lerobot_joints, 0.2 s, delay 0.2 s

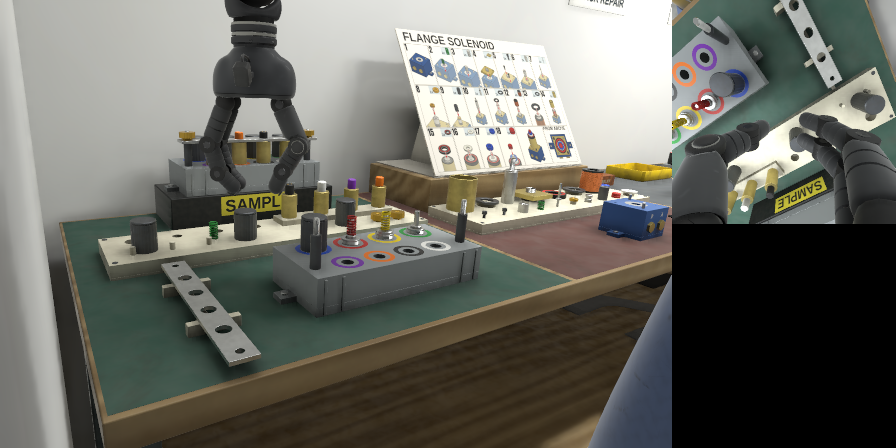R joints 118 8 -111 101 -68 25 130, 688 126 131, -1 0 -100, 60 80 -1, 37, tips 0 -30 177, 15 29 178, -15 29 178. Torso joints 603. Base. Camera 55 386 268, 81 -51 -28, -52 -85 4
{"j1.pos": 118.5, "j2.pos": 7.5, "j3.pos": -110.8, "j4.pos": 101.4, "j5.pos": -68.1, "j6.pos": 24.6, "j7.pos": 130.5, "grip.pos": 24, "thumb_x.pos": 0.0, "thumb_y.pos": -30.2, "thumb_z.pos": 176.8, "index_x.pos": 15.2, "index_y.pos": 28.9, "index_z.pos": 177.6, "middle_x.pos": -15.2, "middle_y.pos": 28.9, "middle_z.pos": 178.5, "t1.pos": 603.0, "forward.pos": 0.0, "left.pos": 0.0, "turn_left.pos": 0.0}

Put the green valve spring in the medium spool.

{"j1.pos": 113.2, "j2.pos": 2.9, "j3.pos": -111.5, "j4.pos": 88.7, "j5.pos": -70.4, "j6.pos": 23.2, "j7.pos": 149.1, "grip.pos": 24, "thumb_x.pos": 0.0, "thumb_y.pos": -29.5, "thumb_z.pos": 176.7, "index_x.pos": 15.2, "index_y.pos": 29.1, "index_z.pos": 177.6, "middle_x.pos": -15.2, "middle_y.pos": 28.2, "middle_z.pos": 178.4, "t1.pos": 603.7, "forward.pos": 0.0, "left.pos": 0.0, "turn_left.pos": 0.0}
